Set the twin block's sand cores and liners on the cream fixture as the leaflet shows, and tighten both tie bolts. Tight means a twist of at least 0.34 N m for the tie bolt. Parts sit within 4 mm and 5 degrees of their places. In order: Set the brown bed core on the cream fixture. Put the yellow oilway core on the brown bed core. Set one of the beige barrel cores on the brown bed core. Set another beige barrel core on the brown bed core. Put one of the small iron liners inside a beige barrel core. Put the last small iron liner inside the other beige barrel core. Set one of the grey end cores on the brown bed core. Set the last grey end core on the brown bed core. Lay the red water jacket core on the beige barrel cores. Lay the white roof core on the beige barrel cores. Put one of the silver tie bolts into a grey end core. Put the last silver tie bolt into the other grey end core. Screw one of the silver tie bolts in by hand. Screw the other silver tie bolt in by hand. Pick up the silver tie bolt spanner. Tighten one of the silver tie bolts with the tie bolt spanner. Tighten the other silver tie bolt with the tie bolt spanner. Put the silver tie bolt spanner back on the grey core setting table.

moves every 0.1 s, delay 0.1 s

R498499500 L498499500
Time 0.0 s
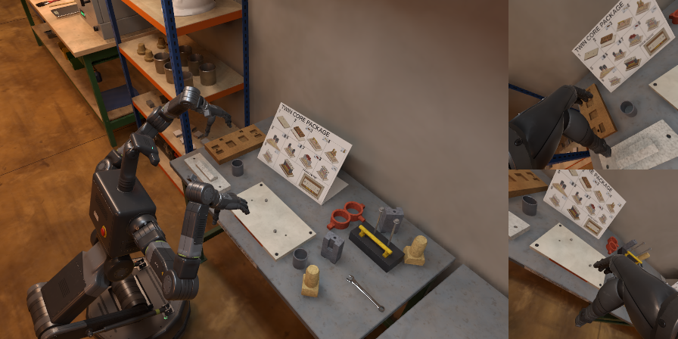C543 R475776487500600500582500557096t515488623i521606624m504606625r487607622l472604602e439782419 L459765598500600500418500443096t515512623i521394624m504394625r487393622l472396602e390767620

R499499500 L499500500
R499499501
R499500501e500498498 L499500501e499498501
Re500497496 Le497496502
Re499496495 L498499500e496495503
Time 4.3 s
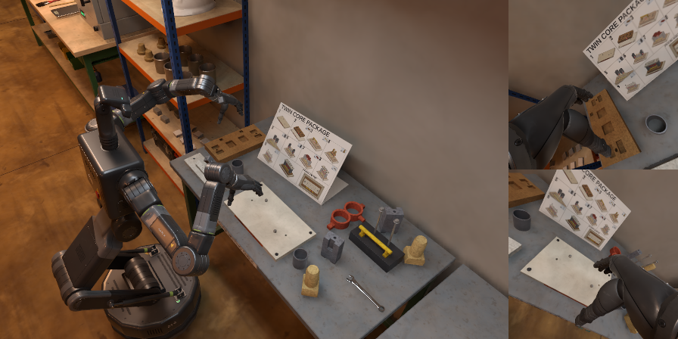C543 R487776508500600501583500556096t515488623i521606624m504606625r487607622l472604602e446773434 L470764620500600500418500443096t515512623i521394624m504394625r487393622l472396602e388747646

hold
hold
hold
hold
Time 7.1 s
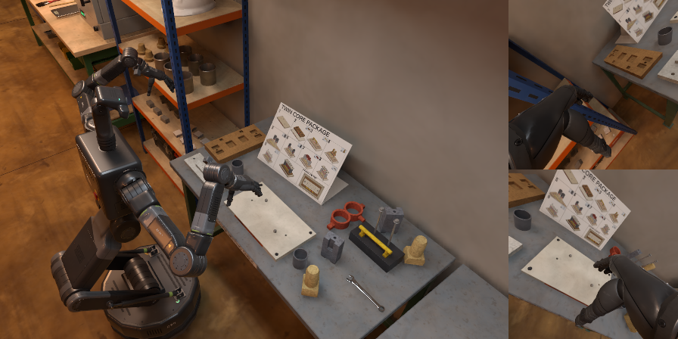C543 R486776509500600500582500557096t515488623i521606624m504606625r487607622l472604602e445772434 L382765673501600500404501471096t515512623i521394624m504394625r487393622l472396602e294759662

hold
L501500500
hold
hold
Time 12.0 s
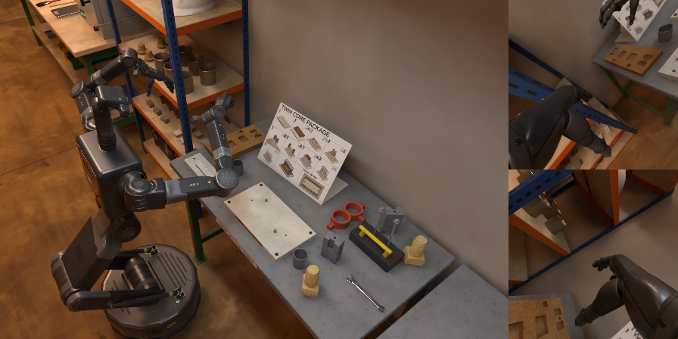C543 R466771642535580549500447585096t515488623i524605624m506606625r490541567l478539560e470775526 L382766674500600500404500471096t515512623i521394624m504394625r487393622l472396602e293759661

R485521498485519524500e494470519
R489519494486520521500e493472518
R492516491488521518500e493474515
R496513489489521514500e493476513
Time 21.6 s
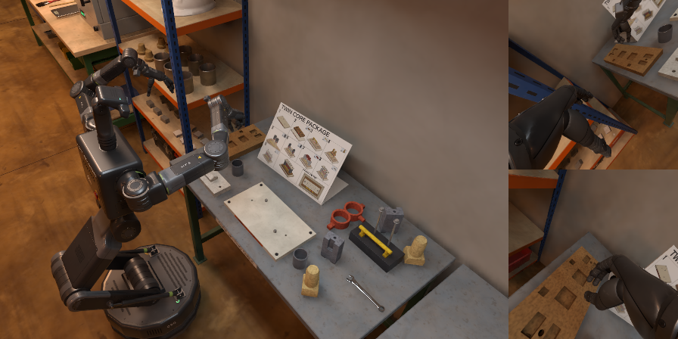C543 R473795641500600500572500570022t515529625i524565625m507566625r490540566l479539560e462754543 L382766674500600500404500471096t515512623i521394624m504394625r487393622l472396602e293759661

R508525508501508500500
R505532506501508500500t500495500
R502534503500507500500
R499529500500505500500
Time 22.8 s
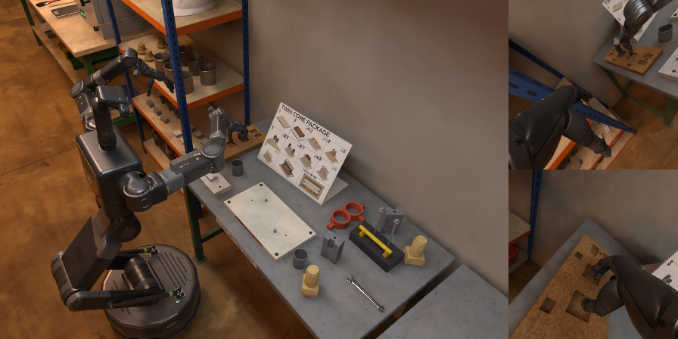C543 R476817644500600500582500558047t515516625i524578625m507578625r490540566l479539560e457764550 L382766674500600500404500471096t515512623i521394624m504394625r487393622l472396602e293759661

hold
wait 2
R500500498
R500502498
R500504498
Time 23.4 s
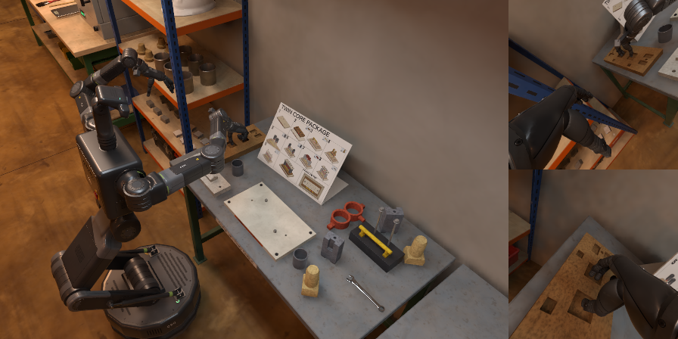C543 R476818644500600500582500558047t515516625i524578625m507578625r490540566l479539560e456765550 L382766674500600500404500471096t515512623i521394624m504394625r487393622l472396602e293759661

R500505499
R499505499
R499499498
hold
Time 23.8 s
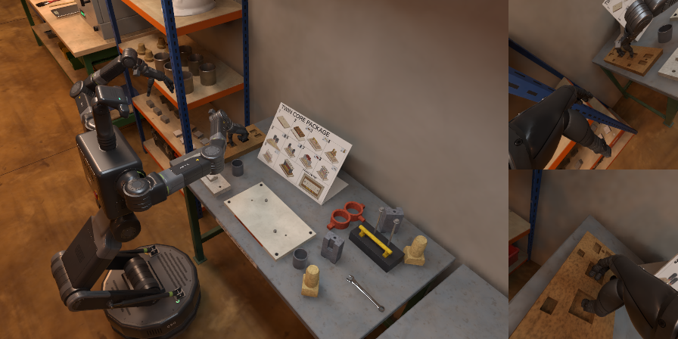C543 R476820644500600500582500558047t514516625i524578625m507578625r490540566l479539560e456766550 L382766674500600500404500471096t515512623i521394624m504394625r487393622l472396602e293759661

R500499499
hold
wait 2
Rt501505500i500497500m500497500
Rt500507500i500495500m500495500
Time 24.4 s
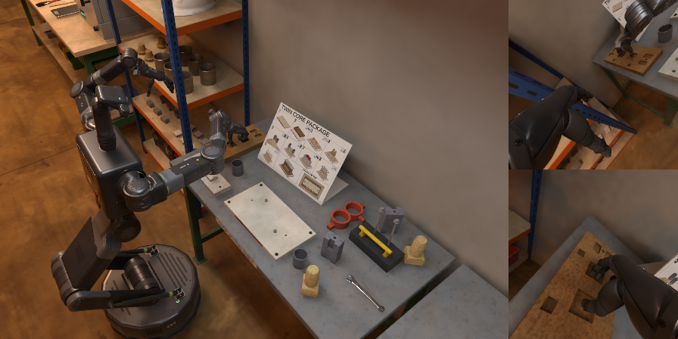C543 R476820644500600500582500558047t515516625i524578625m507578625r490540566l479539560e456766550 L382766674500600500404500471096t515512623i521394624m504394625r487393622l472396602e293759661

hold
R500499499t500506500i500495500m500495500
Rt500505500i500495500m500495500
Rt500505500i500495500m500495500
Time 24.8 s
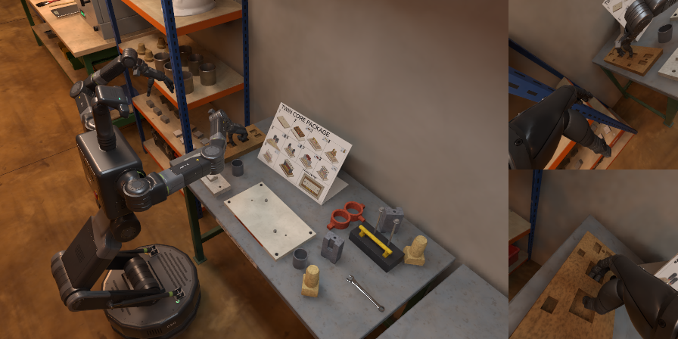C543 R476820644500600500582500558036t515521625i524572625m506572625r490540566l479539560e456766550 L382766674500600500404500471096t515512623i521394624m504394625r487393622l472396602e293759661

Rt500506500i499500500m499500500
Rt500506500i500501500m500501500
Rt501511497i499494498m500494498
Rt504532487i498481494m500482493r500500498l500500498
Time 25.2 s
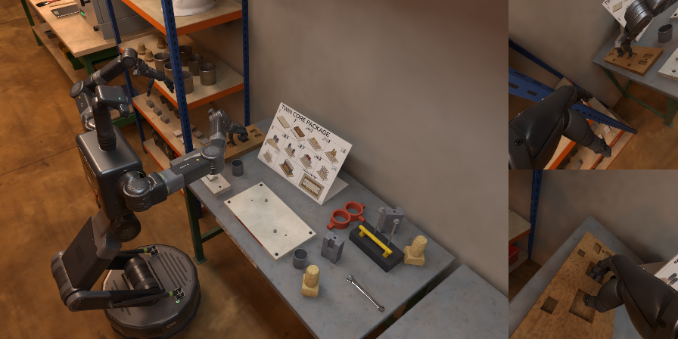C543 R476820644500600500582500558032t514525625i524572626m506572626r490540566l479539560e456766550 L382766674500600500404500471096t515512623i521394624m504394625r487393622l472396602e293759661

Rt507549473i497470489m499472487r500500497
Rt508553467i496468487m498470485l501500497
Ri496469488r500500497
R498499500501499500500i493470488m495472486r500500497l501501498
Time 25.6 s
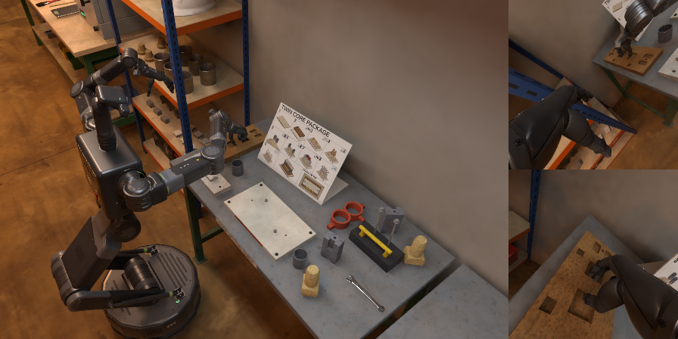C543 R476820644500600499582500557027t517527624i528568625m509569625r490540563l479539557e456766550 L382766674500600500404500471096t515512623i521394624m504394625r487393622l472396602e293759661

Rl500500498
Rr500500497l500500498
hold
R498498500t506553467r500501497l500501498
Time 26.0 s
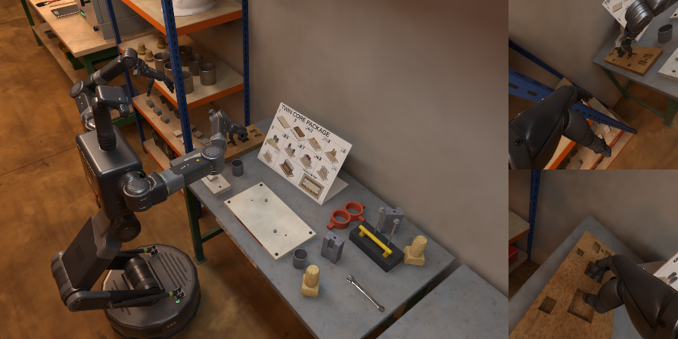C543 R476820644500600500582500557027t517526624i529568625m510569625r490540560l479540555e457766550 L382766674500600500404500471096t515512623i521394624m504394625r487393622l472396602e293759661

R498495500
R498491500
R498487500r500501498l500501498
R498484499
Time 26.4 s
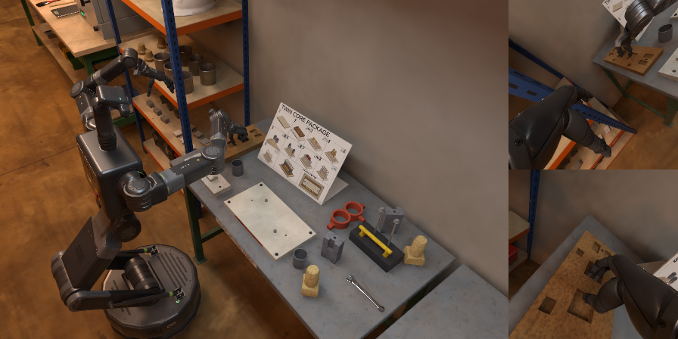C543 R476820644500600499582501557027t517526624i529568625m510569625r490541558l478541553e457766550 L382766675500600500404500471096t515512623i521394624m504394625r487393622l472396602e293759661

R499484499
Rt507554466i490472489r500501499
hold
R500485498
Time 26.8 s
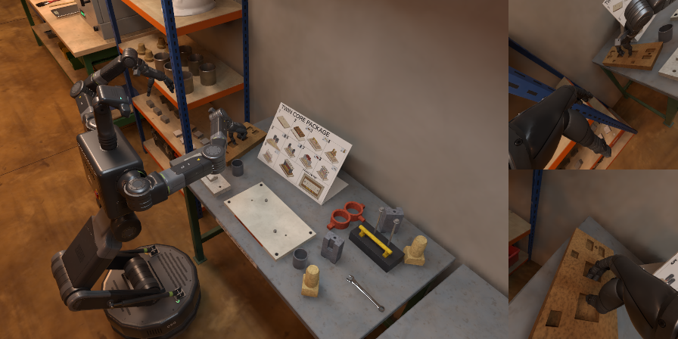C543 R476818644500600500581500558026t508527624i524567625m510570626r490542556l478542551e457765549 L382766674500600500404500471096t515512623i521394624m504394625r487393622l472396602e293759661

Rt515553467i498472488r500501499
hold
R499491498
R499488499
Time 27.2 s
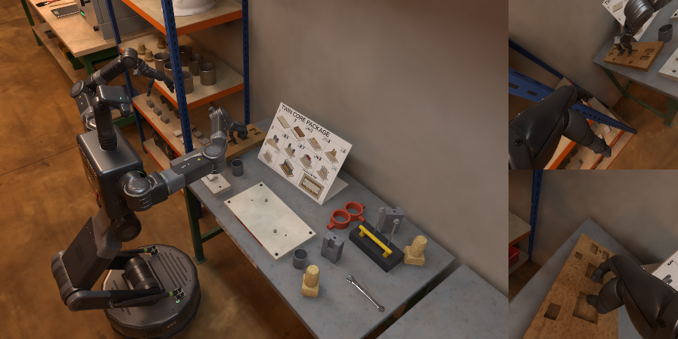C543 R476816644500600500581500558027t510527624i517568625m507569625r490543556l478542551e457764549 L382766674500600500404500471096t515512623i521394624m504394625r487393622l472396602e293759661

R499485499
R499484498
R499485498
hold
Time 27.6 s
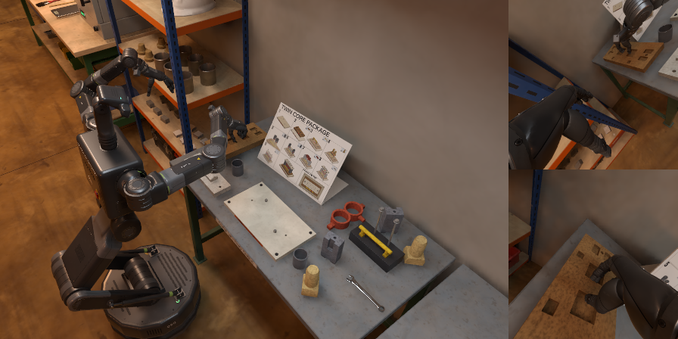C543 R476814644500600500581500558027t512526624i517568625m507569625r490543556l478542551e457763549 L382766674500600500404500471096t515512623i521394624m504394625r487393622l472396602e293759661

hold
hold
hold
hold
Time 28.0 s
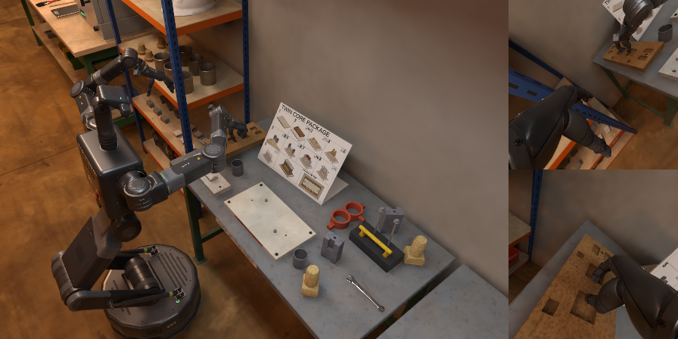C543 R476813644500600500581500558027t512526624i517568625m507569625r490543556l478542551e457763549 L382766674500600500404500471096t515512623i521394624m504394625r487393622l472396602e293759661

R499491497
hold
hold
hold
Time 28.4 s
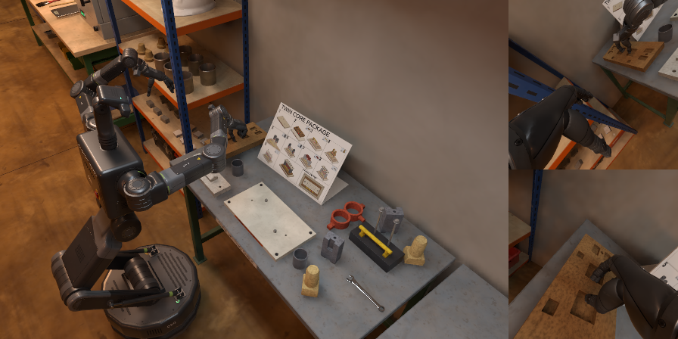C543 R476813644500600500581500558027t512526624i517568625m507569625r490543556l478542551e458763549 L382766674500600500404500471096t515512623i521394624m504394625r487393622l472396602e293759661

R499486498
R499481498
R498475499500498500500
R497473498500496500500
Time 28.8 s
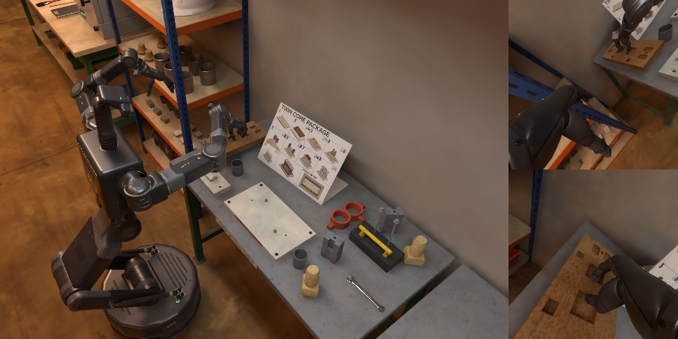C543 R476810644500600500581500558027t512526624i517568625m507569625r490543556l478542551e458762549 L382766674500600500404500471096t515512623i521394624m504394625r487393622l472396602e293759661

R493468499500494499500
R489464499500493499500
R482462499501492500500e500483498
R478463497501491500500e501483497
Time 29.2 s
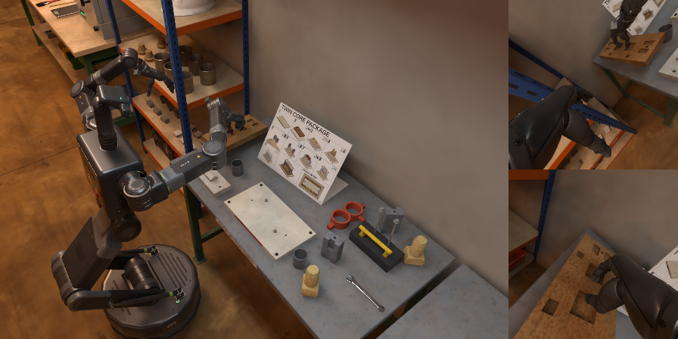C543 R473800644500600500576500565027t512526624i517568625m507569625r490543556l478542551e458758548 L382766674500600500404500471096t515512623i521394624m504394625r487393622l472396602e293759661

R477467494501490500500e502484496
R479471491500491499500e503487492
R484476487500492499500e505489490
R488478484501491500500e508492487
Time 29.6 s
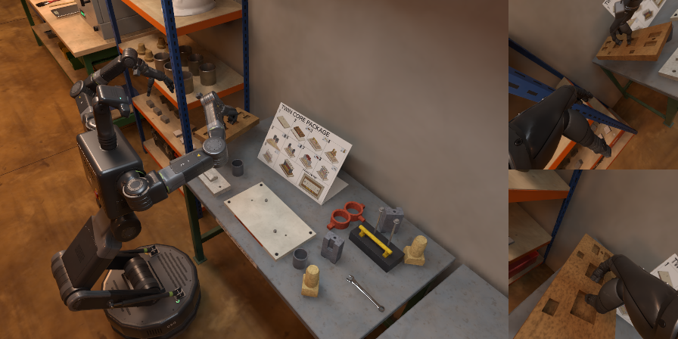C543 R464791642500600500567499575027t512526624i517568625m507569625r490543556l478542551e460753545 L382766674500600500404500471096t515512623i521394624m504394625r487393622l472396602e293759661

R492480479501491500500e511495482
R495482473500490500500e514497475
R500483466500488500500e517498467
R504483460501487500500e518499462
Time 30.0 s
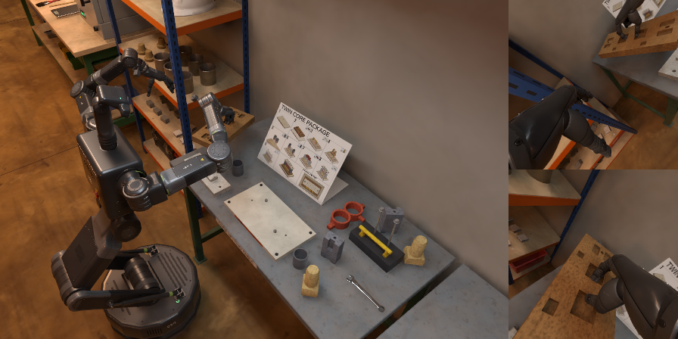C543 R461786633500600501555499583027t512526624i517568625m507569625r490543556l478542551e465751537 L382767674500600500404500471096t515512623i521394624m504394625r487393622l472396602e293759661

R509484454501485500500e519502453
R513486449500484500500e517504449
R517487447500484500500e514507445
R519488447500484501500e510507445
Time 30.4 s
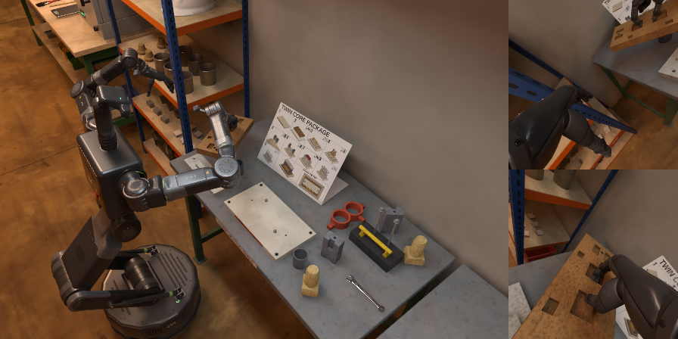C543 R466783614500600502536498593027t512526624i517568625m507569625r490543556l478542551e473753517 L382766674500600500404500471096t515512623i521394624m504394625r487393622l472396602e293759661

R522490446500483501500e506508445
R523491446500483500500e502509448
R524491447501484500500e499509452
R525493447501484501500e496509454
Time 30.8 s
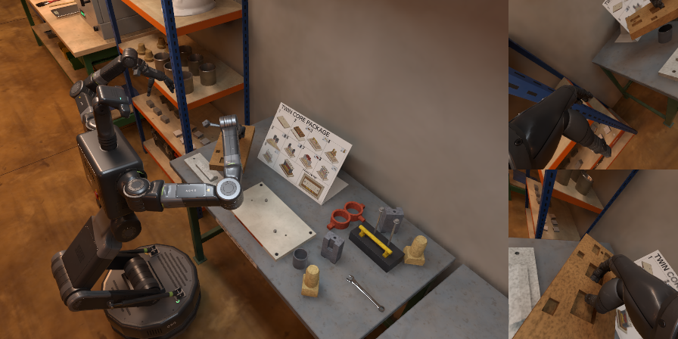C543 R475782592499600502513498599027t512526624i517568625m507569625r490543556l478542551e476757495 L382766674500600500404500471096t515512623i521394624m504394625r487393622l472396602e292759661

R526494448501484501500e494508459
R527494449501484500500e492506462
R526497449500485500500e492506469
R527498449500485501500e492506474
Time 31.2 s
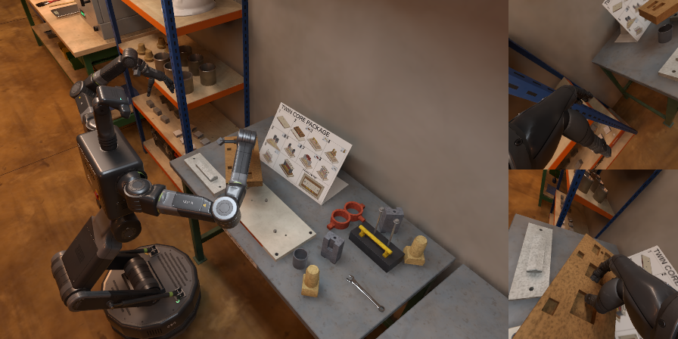C543 R486783571498600503491497600027t512526624i517568625m507569625r490543556l478542551e474761477 L382766674500600500404500471096t515512623i521394624m504394625r487393622l472396602e292759661

R526500449500486501500e492505477
R525501450500486500500e492503480
R525503450500486500500e493502484
R524505452500487501500e494502488
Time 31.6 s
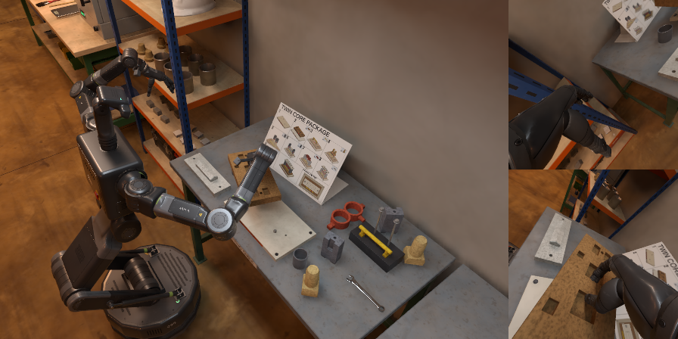C543 R498787550497600503471497596027t512526624i517568625m507569625r490543556l478542551e470764466 L382766674500600500404500471096t515512623i521394624m504394625r487393622l472396602e292759661

R521507455500487501500e495502491
R518509459500488500500e497504495
R516510465500489500500e498503498
R513511470500490500500e499502500
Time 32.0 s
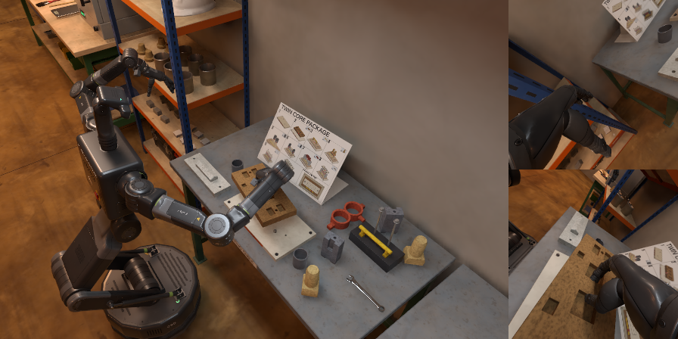C543 R507793531496600503455495589027t512526624i517568625m507569625r490543556l478542551e468766461 L382766674500600500404500471096t515512623i521394624m504394625r487393622l472396602e293759661

R509511478500492500500e501504503
R505512485499493500500e500504503
R502511491499494500500e501503504
R500508496500496500500e501502503
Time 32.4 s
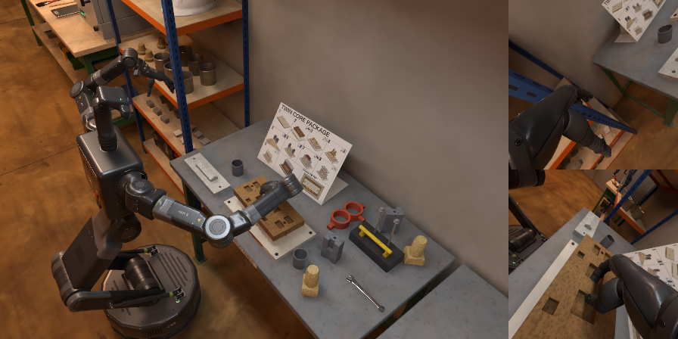C543 R512802522495600502445495583027t512526624i517568625m507569625r490543556l478542551e468768461 L382766674500600500404500471096t515512623i521394624m504394625r487393622l472396602e293759661

R499502499e501500502
R498496500500499499500
hold
hold
